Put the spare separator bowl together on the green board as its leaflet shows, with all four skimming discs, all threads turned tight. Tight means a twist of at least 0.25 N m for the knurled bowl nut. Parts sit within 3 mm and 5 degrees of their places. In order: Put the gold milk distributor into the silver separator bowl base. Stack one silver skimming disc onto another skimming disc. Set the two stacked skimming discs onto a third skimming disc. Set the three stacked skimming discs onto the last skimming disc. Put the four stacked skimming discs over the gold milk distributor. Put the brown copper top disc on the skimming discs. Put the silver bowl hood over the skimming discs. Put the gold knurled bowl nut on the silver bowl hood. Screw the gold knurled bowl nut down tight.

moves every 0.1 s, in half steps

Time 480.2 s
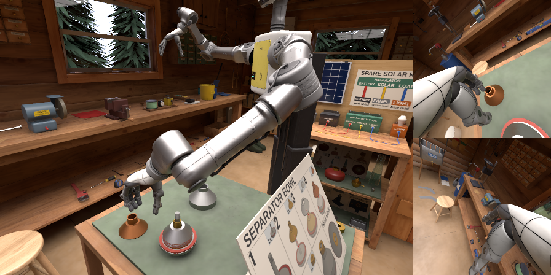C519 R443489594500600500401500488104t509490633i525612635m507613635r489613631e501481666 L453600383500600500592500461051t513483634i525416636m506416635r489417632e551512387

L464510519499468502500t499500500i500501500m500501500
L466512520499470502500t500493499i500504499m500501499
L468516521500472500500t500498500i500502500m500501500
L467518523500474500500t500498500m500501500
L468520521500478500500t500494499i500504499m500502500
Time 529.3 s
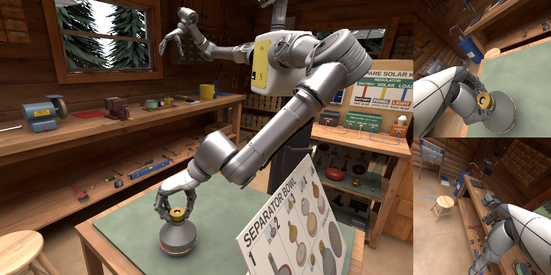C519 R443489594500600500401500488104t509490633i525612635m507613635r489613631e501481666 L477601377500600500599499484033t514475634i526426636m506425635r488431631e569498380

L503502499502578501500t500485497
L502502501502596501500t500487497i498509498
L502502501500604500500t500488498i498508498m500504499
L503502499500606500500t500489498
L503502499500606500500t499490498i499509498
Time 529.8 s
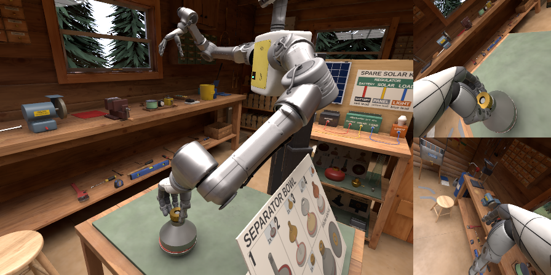C519 R443490594499600500401500488104t509490633i525612635m507613635r489613631e501481666 L477601377499600500558500418033t514475634i525425636m506425635r488431631e559512385

L503502499501606498500t499491498i499508498m500503499
L500502500499594497500t500497499i500503499m500502499
L500500500499576497500t500501500i499500500m500501500
L502500501499546497500i500499500m500499500r500499500
Lt500501500r500498500
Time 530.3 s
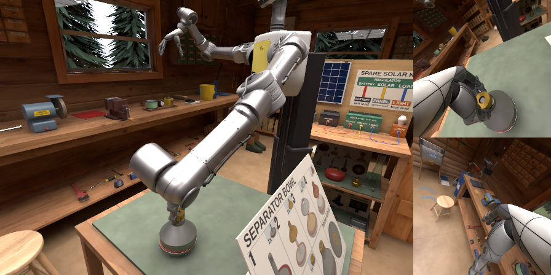C519 R443490594500600500401500488104t509490633i525612635m507613635r489613631e501481666 L477601377499600501486501401037t514476634i525423636m506423635r488431631e534520397

L504498501499482497500t500501500i500499500m500499500r500498500
L504496501498452499500t500502500i500499500m500498500r500497500
L504496501498424499500t499505500i500493500m500495500r500493500
L504496501500404500500i499493499m500494500r500489500
L504494501501394503500r500490500e613462452
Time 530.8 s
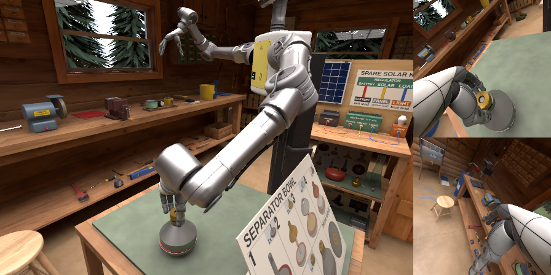C519 R443489594500600500401500488104t509490633i525612635m507613635r489613631e501481666 L477602377502600499535499406047t513481634i525417635m506418635r488423631e550515388

L501492503501392504500i500499500
L501494503501392504500i500501500m501500500
L501494503501392504500
L501494503501406504500i500501500
L501494503499428504500
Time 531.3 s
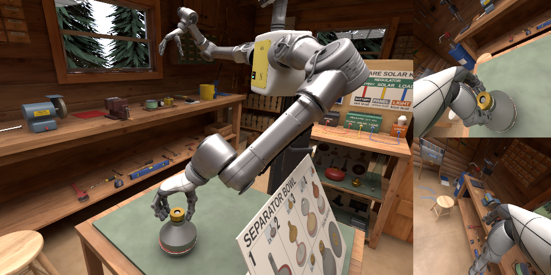C519 R443489594500600500401500488104t509490633i525612635m507613635r489613631e501481666 L477601377501600500598499480049t513482634i525417635m507417635r488417631e570502381

L501498503499440502500
L499498504499444502500
L499496504499446502500
Re499500497 L501494503499448502500e442442508
L504494499500450500500
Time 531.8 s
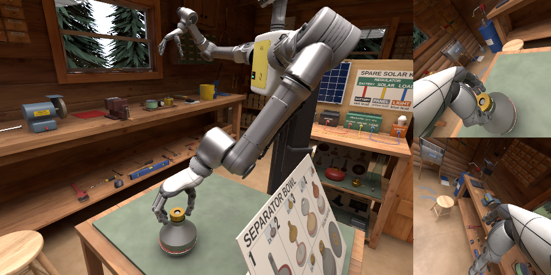C519 R443490594500600500401500488104t509490633i525612635m507613635r489613631e501481666 L477601378499600501595500530049t513482634i525417635m507417635r488417631e561487381

L507498498498450499500
L501496498498432499500
L500498500498408499500
L503500503499396497500
L504502506499394496500
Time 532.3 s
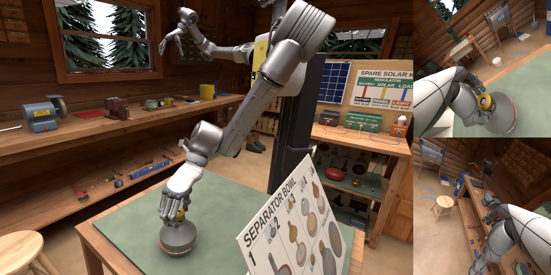C519 R443490594500600500401500488104t509490633i525612635m507613635r489613631e501481666 L477601377498600501548500588049t513482634i525417635m507417635r488417631e549483384

L503500505497394495500
L503500505497392495500t500499500m500501500r500501500
L501498504499394497500t501496500i500504500m500505500r500504500e420526536
L501498504499396497500t501495500i500508500r500505500
L501498504499408497500i500505500m500505500r500505500
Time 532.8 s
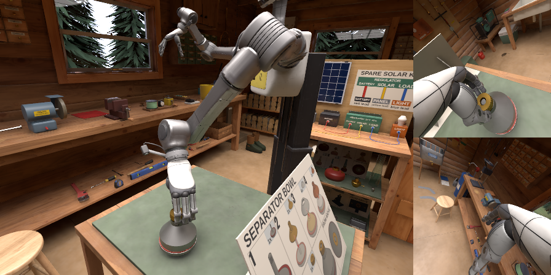C519 R443490594500600500401500488104t509490633i525612635m507613635r489613631e501481666 L477601377499600500463499593043t514480634i525421635m507421635r488420631e532488391

L500498506501424498500t500501500i500504500m500505500r500505500
L501500504501454498500t500498500i500501500m499500500r500505500e463516523
L501500503501482498500t501488498i500506499m500502499r500502500
Lt502476494i499512497m500505498
Lt503468490i498517495m500509497r500503500
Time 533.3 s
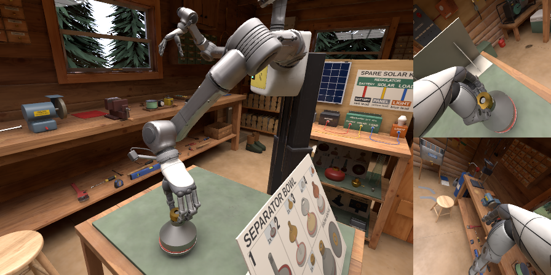C519 R443490594500600500401500488104t509490633i525612635m507613635r489613631e501481666 L477601377500600500432500573033t514475633i525425635m507425635r488426631e526491395

L502498501501502498500t503470491i498517495
L502498501500520500500t502470491i498518495m499509498r500504500
L503498499500546500500t502472492m500508498
L503498499500574500500t502475493i499516496m500507498
L503500499500594500500t501478494i499513497m500506498
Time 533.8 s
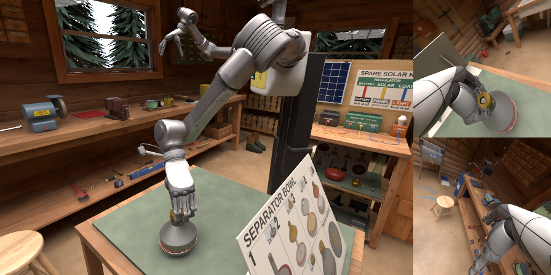C519 R443490594500600500401500488104t509490633i525612635m507613635r489613631e501481666 L477601377501600500458501591032t514474634i525426635m506426635r488430631e530489392

L501500498501602503500t501482496i499511498m500505499e552478471
L501500498501604503500t500484496i499509498m500504499
L502500501501606503500t500486497i499508498m500503499
L502500501501606503500t500487497i499507498m500502499
L500500500501606503500t500488497e562490479
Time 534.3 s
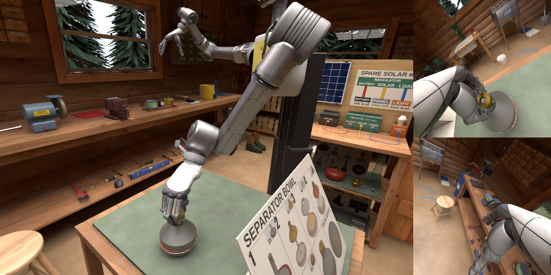C519 R443489594500600500401500488104t509490633i525612635m507613635r489613631e501481666 L477601377500600499549500587034t514475634i524426635m506426635r488430631e547484384

L500500500501604503500t500486497i500508498m500503499
L502500501502590501500t501482496i500509498
L504500501502572501500t501478495i499511497m500504499
L501500503502560501500t501478495
L501500503502556501500t501479495
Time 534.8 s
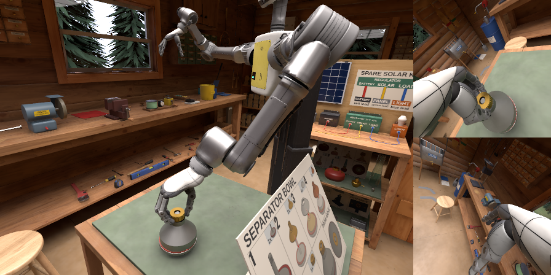C519 R443489594500600500401500488104t509490633i525612635m507613635r489613631e501481666 L477601377500600499596500529033t514475634i524426635m506426635r488430631e560486381

L502500501502556501500t500480495
L504500501502556501500t500480495
L504500499502556501500t500480495
L502500501502562501500t500481496
L502500501502582501500t500482496
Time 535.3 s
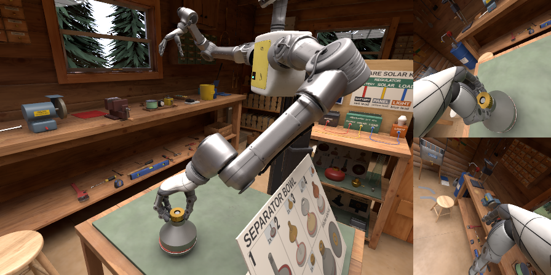C519 R443489594500600500401500488104t509490633i525612635m507613635r489613631e501481666 L477601377501600500597499477033t514475634i525426635m506426635r488430631e571502381

L502500501502598501500t500482496
L502500501502604501500t500482496
L502502501500604500500t499483496
L502502501500604500500t499483496i499511498
L502500501499598497500t499490498i500507499m500503499
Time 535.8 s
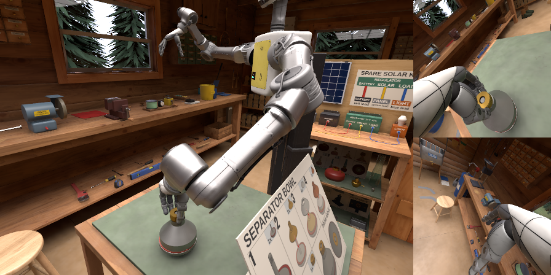C519 R443490594499600500401500488104t509490633i525612635m507613635r489613631e501481666 L477601377499600500531501405033t515474634i525424635m506425635r488430631e552515387

L502500501499584497500t500499500i500502500m500501500
L501500503499560497500t500501500i500500499m500501500r500499500
L504498501499530497500t500501500i499500500m500499500
L504498501499500497500t500501500i499500500r500498500
L504498501501468498500t500501500i500499500m500498500r500498500
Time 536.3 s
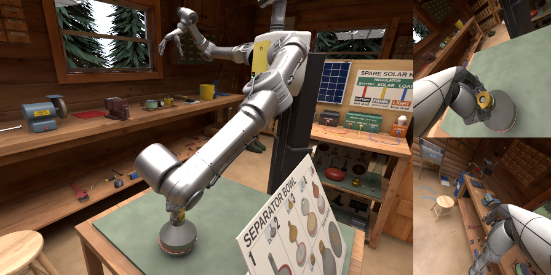C519 R443490594500600500401500488104t509490633i525612635m507613635r489613631e501481666 L477602377500600500501500400037t514476634i524422636m506423635r488429631e537519394

L506498502500440500500t499504500i500497500m500496500r500496500
L506498502500416500500t499505500i500494500m500494500r500491500
L504496501499402502500r500489500e606464454
L501494503499396502500i500498500
L503494503501394503500t500501500
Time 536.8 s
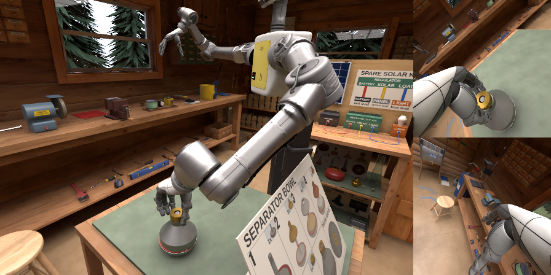C519 R443489594500600500401500488104t509490633i525612635m507613635r489613631e501481666 L477602377502600500574498433048t513481634i524417635m506417635r488417631e561511384

L501494503501394504500
L501494503499404504500
L501496504499426504500
L501496504499444504500
L501498503499454502500
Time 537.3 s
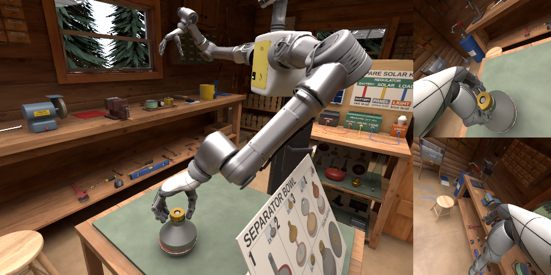C519 R443489594500600500401500488104t509490633i525612635m507613635r489613631e501481666 L477601377501600500600499498048t513481634i524417635m506417635r488416631e570498380

L501498504501454503500
L501496504501454503500
L501494503500454500500
L503494499498454499500e441454514
L503498497498454499500
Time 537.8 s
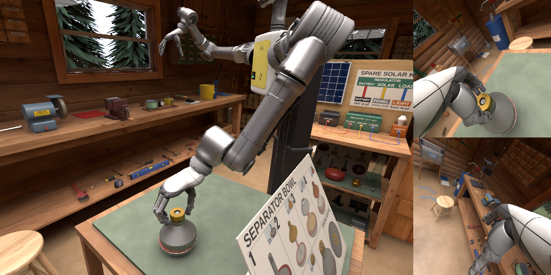C519 R443489594500600500401500488104t509490633i525612635m507613635r489613631e501481666 L477601377499600501592501540048t513481634i524417635m506417635r488416631e557484382

L504500499498442499500e456488513
L502500501498420499500e456502513
L504500501499404497500
L504500506499398496500
L502500507499396496500
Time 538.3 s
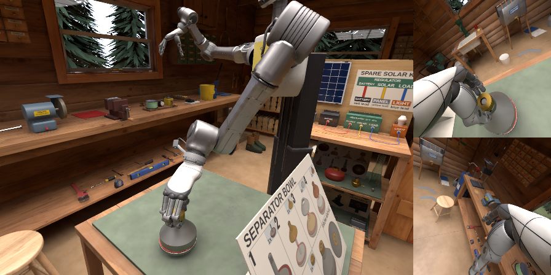C519 R443489594500600500401500488104t509490633i525612635m507613635r489613631e501481666 L477601377498600501534499594048t513481634i524417635m506417635r488416631e546484385

L502500507499396496500
L501500504497396495500t501497500i500503500m500503500r500503500
L501500504499396496500t501495500i500505500m500505500r500505500e426524538
L500500506499404497500i500505500
L498498506499420497500t500501500i500505500m500505500r500505500
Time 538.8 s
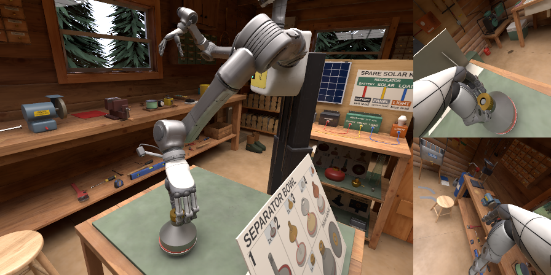C519 R443489594500600500401500488104t509490633i525612635m507613635r489613631e501481666 L477601377499600500453499588041t514479634i524422635m506421635r488420631e530489392

L501500504501444498500i500505500m500505500r500505500
L499500504501472498500t500493499i500503499m500501500r500505500
Lt502480496i500508498m500503499r500502500
L501498503t503470492i499514496m500506498r500503500
Lt503469491i498517495m500509497
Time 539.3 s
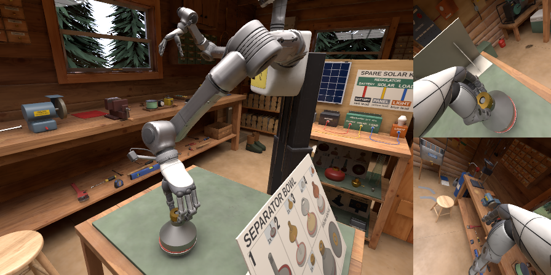C519 R443490594500600500401500488104t509490633i525612635m507613635r489613631e502481666 L477601377500600500432500573033t515474633i525425635m506424635r488427631e526492395

L502498501500512500500t503470491i498518495m500510497r500503500
L503498499500536500500t502472492r500502500
L504498499500562500500t502475493i499516496e524482485
L504500499501586503500t501478494i499513497m500508498
L503500499501600503500t501481495i499511497m500507498
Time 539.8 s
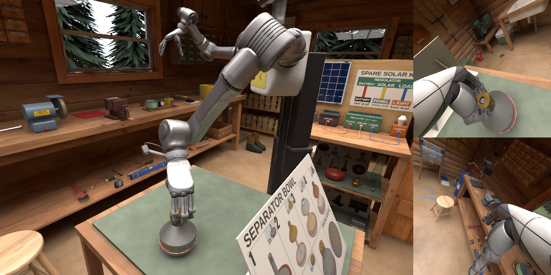C519 R443490594500600500401500488104t509490633i525612635m507613635r489613631e502481666 L477601377500600500477500597033t514475634i525426635m506425635r488429631e532489391

L503500499500604500500t501484496i498509498m500506498e558482471
L502500501500604500500t500486497i499507498m500505498
L502500501501604503500t500486497e561484476
L502500501503606503500t501485497i499508498
L502500501503606503500t501483496i499508498
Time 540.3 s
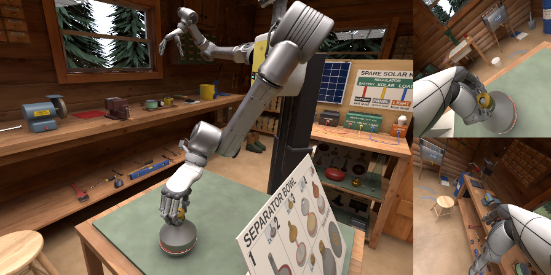C519 R443489594500600500401500488104t509490633i525612635m507613635r489613631e501481666 L477601377500600500566500575034t514476634i525426635m506425635r488429631e548484384

L502500501501596503500t501481496i499509498
L502500501502578501500t501480496i499510498m500505499
L502500501502564501500t501480495
L501500503502558501500t501481495m500506498
L502500501502558501500t501482496
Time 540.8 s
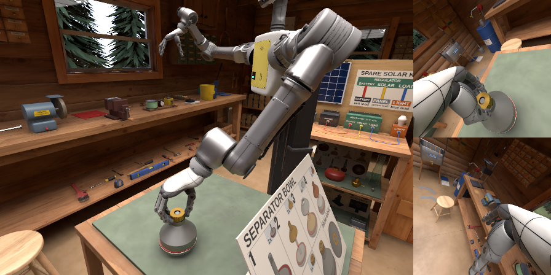C519 R443490594500600500401500488104t509490633i525612635m507613635r489613631e501481666 L477601377500600499597500523033t514476634i525427635m506425635r488429631e561488381

L503500499502556501500t501483496i499509497m500505498
L504500499502554501500t501482496i499508498
L503500499502556501500t501483496m500505499
L503500499502574501500t501481496i499510498
L502500501502592501500t501481495i499511497
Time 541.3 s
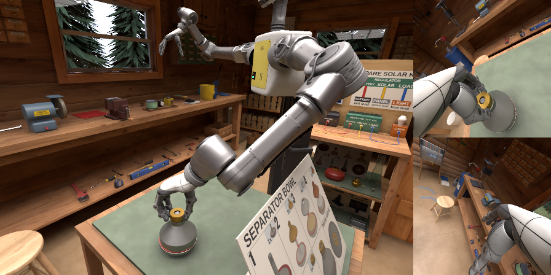C519 R443489594500600500401500488104t509490633i525612635m507613635r489613631e501481666 L477601377501600500595499468034t514475634i525426635m507425635r488429631e570504381

L502502501502602501500t501482496m500507498
L500502500500606500500t500483496m500507498
L500500500500606500500t500484496
L502500501500604500500t500487497i499509498m500505498
L502500501501588498500t500495499i499503499m500502499
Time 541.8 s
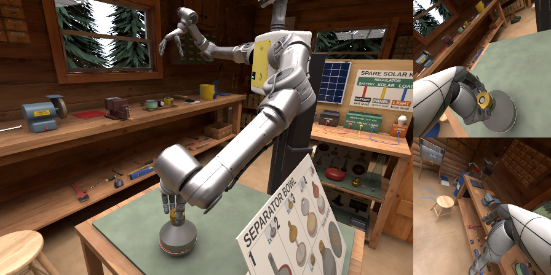C519 R443490594500600500401500488104t509490633i525612635m507613635r489613631e501481666 L477602377499600500521501402034t514475634i526425635m507424635r488429631e549516389

L502500501499570497500t500501500i500499500m500500501
L501498503499542497500m500499500r500499500
L501498503499514497500t500501500r500498500
L504498501499480497500t500501500i500499500m500499500r500498500
L504498501498452499500t500503500i500498500m500498500r500497500
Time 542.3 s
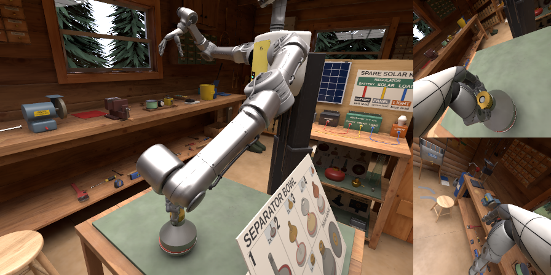C519 R443490594500600500401500488104t509490633i525612635m507613635r489613631e501481666 L477602377500600500507500400038t514477634i526422635m507422636r488428631e538519394

L504496501500426500500t499506500i500493500m500494500r500492500
L504496501499406502500t499505500i499494500r500489500
L504494501501396503500i499497500
L503494503501396503500
L501494504501396504500
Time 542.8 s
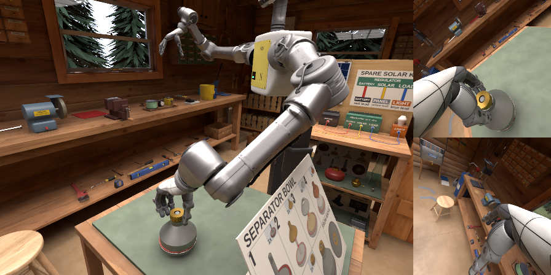C519 R444489594500600500401500488104t509490633i525612635m507613635r489613631e501481666 L477602377502600500575498433049t513482634i525417635m507417635r488416631e563511383

L501494504499398504500
L501494503501416504500t500499500
L501496503501436504500
L501498504499446502500
L501496504500450500500
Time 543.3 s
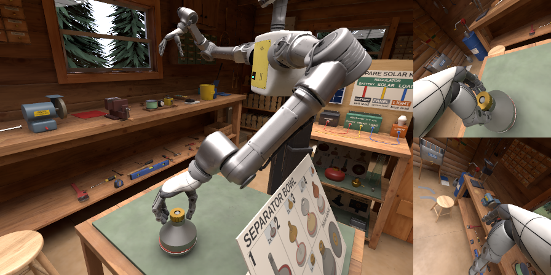C519 R443489594500600500401500488104t509490633i525612635m507613635r489613631e501481666 L477602377501600500600499499048t513481634i525417635m507416635r488416631e569497380

L499494504499452502500
L499494502499454502500e441442507
L503496499500454500500
L507500498499454497500
Re497500497 L503498499498444499500e456482513
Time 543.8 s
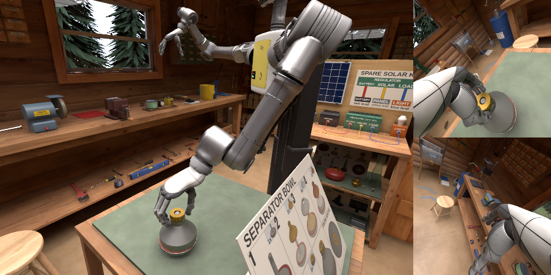C519 R443489594500600500401500488104t509490633i525612635m507613635r489613631e501481666 L477601377499600501588500547048t513481634i525417635m507416635r488416631e556484382

L502498501498422499500
L503500503499404497500e449510514
L503500505499398497500
L504502506499396496500
L503502505497398495500
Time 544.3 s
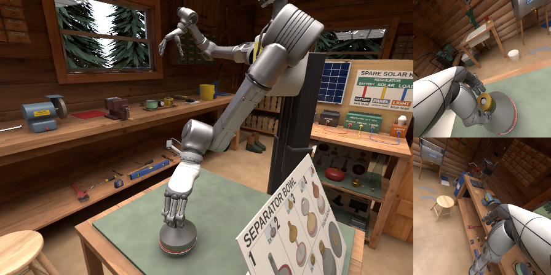C519 R443490594500600500401500488104t509490633i525612635m507613635r489613631e502480666 L477601376499600501519499598048t513481634i525417635m507416635r488416631e544485385

L502500507497398495500t500497500i500503500m500503500r500503500e425524534
L502500507499398497500t501496500i500505500m500505500r500505500
L500498506499404497500t501496500i500505500m500505500e433526536
L500500506501420498500t500501500i500505500m500505500r500505500
L498500506501446498500i500505500m500505500r500505500
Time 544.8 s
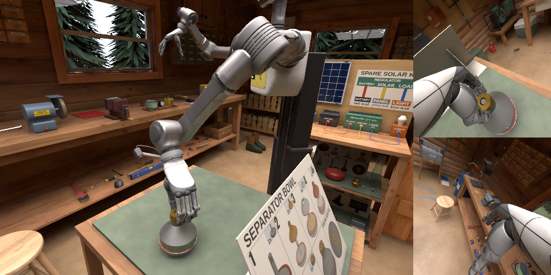C519 R443490594500600500401500488104t509490633i525612635m507613635r489613631e502480666 L477601377499600500441500580040t514480634i525424635m507423635r488423631e529490393

L501502504501474498500t500494499i500502499m500501499r500505500
L501500503501492498500t502481497i499508498m500504499r500502500
Lt503471492i499514496m499507497r500503500
Lt503470491i498517496m499508498
L502498501500512500500t502470491i498518495m500510497
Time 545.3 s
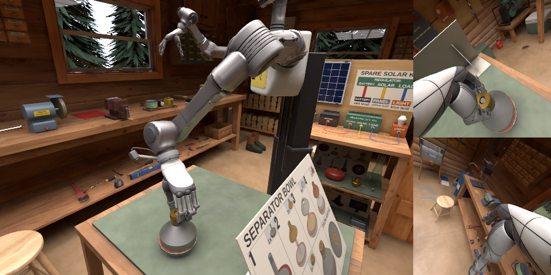C519 R443490594500600500401500488104t509490633i525612635m507613635r489613631e502480666 L477601377500600500436500577032t515474633i525425635m506425635r488428631e527492394

L502498501500534500500t502472492r500502500
L503500499500560500500t502474492i498517495m500509497e522486486
L503500499502582501500t501478494i499513497m500507498
L503500499502594501500t501481495i499511497m500506498
L503502499501600503500t500483496i499510498m500505499e554480472
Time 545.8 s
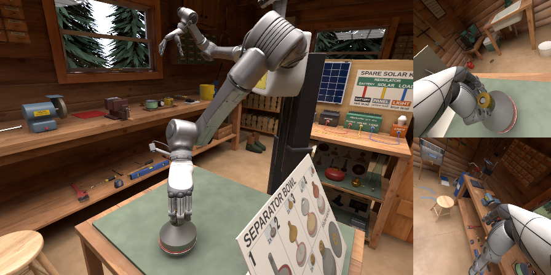C519 R443489594500600500401500488104t509490633i525612635m507613635r489613631e502480666 L477601377501600500497500600033t514475634i525426635m506425635r488429631e536488389

L502502501501602503500t500485497
L502502501502600501500t500485497i499509498m500504499
L502502501502600501500t500486497
L502500501501600503500t500486497i499508498
L502500501503596503500t500486497e554504484
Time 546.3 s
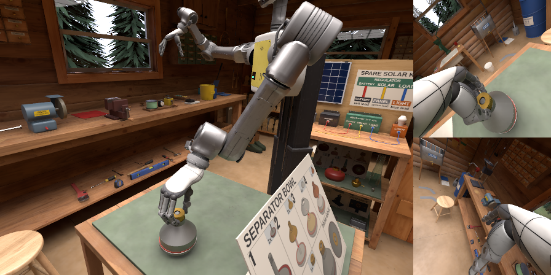C519 R443490594500600500401500488104t509490633i525612635m507613635r489613631e502480666 L477601377500600499578500563033t514476634i525426635m506426635r488429631e552484383

L502500501503588503500t500484497i499508498
L501500503502580501500t500483496i499509498
L503502503502572501500t500483496
L504502501503562499500t500483496
L504502499502556501500t500483496
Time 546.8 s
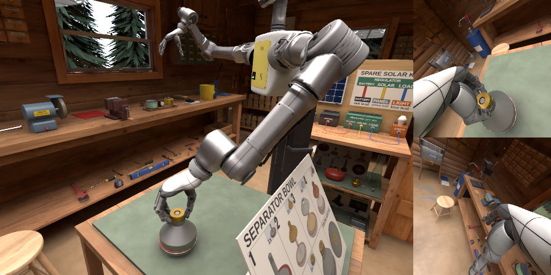C519 R443489594500600500401500488104t509490633i525612635m507613635r489613631e502480666 L477602377501600499600499501033t514475634i525426635m506425635r488429631e566493380

L503502499502560501500t499483496i499510497
L503502499502578501500t499483496m501505499
L502502501502588501500t499489498i499507499m500503499
L502500501502578501500t500497500i500502500m500501500
L502500501502560501500t500501500i499500500m499500500
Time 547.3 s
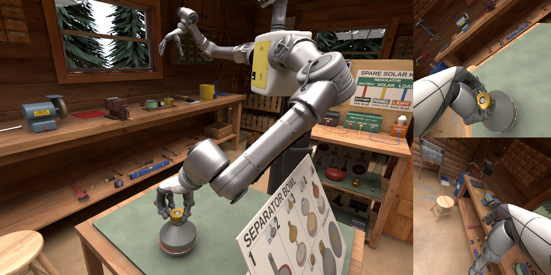C519 R443490594500600500401500488104t509490633i525612635m507613635r489613631e502480666 L477602377500600500578500438035t514476634i525425635m506425635r488429631e567509382

L502500501502532501500i499500500m500499500r500499500
L502500501500502500500t500501500i500499500r500498500
L503498499500470500500t500501500m500499500r500498500
L502498501500442500500t499504500i500497500m500496500r500496500
L502496501500416500500t499505500i500493500m500493500r500491500
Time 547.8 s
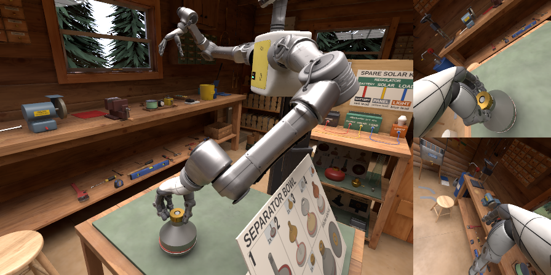C519 R443489594500600500401500488104t509490633i525612635m507613635r489613631e502480666 L477602377501600500590499455042t514479634i525422636m506421635r488426631e568508382

L502494501500408500500i500493500r500490500
L501494503499424502500i500496500
L499496504499440502500m501500500
L498496506499448502500i500501500
Re497502497 L499494504499450502500e439434507
